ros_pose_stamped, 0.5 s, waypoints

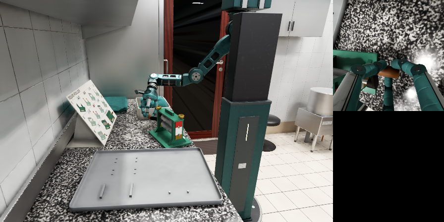R 44 522 933, -39 21 -90, 90 -14 -42, 21, tips 0 -13 153, 13 8 154, -24 14 154. Base. Camera -1096 597 1358, 93 -15 -33, -16 -99 1
pose: {position: {x: 0.0440, y: 0.5217, z: 0.9328}, orientation: {x: -0.750, y: -0.621, z: 0.083, w: 0.209}}
gripper: {position: 0.0207}
thumb: {thumb_x: 0.0000, thumb_y: -0.0131, thumb_z: 0.1529}
index: {index_x: 0.0131, index_y: 0.0075, index_z: 0.1535}
middle: {middle_x: -0.0240, middle_y: 0.0139, middle_z: 0.1536}
base: {forward: 0.0000, left: 0.0000, turn_left: 0.000}

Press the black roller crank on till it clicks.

pose: {position: {x: 0.0399, y: 0.5212, z: 0.9287}, orientation: {x: -0.749, y: -0.621, z: 0.082, w: 0.215}}
gripper: {position: 0.0057}
thumb: {thumb_x: 0.0000, thumb_y: -0.0100, thumb_z: 0.1516}
index: {index_x: 0.0106, index_y: 0.0063, index_z: 0.1526}
middle: {middle_x: -0.0047, middle_y: 0.0022, middle_z: 0.1447}
base: {forward: 0.0004, left: 0.0000, turn_left: -0.001}
